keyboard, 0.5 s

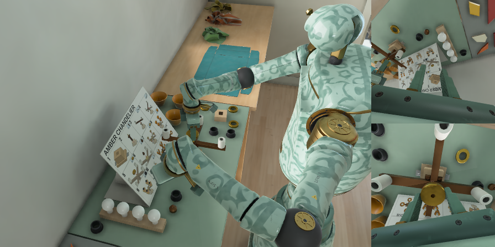R 3 875 950, 0 100 0, 11 0 -99, 51. L -74 722 596, -25 88 41, -85 -1 -52, 32. Base. Camera 1047, -2 66 76, 100 3 0

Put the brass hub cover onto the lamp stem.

R> d2 f12 w1 x10
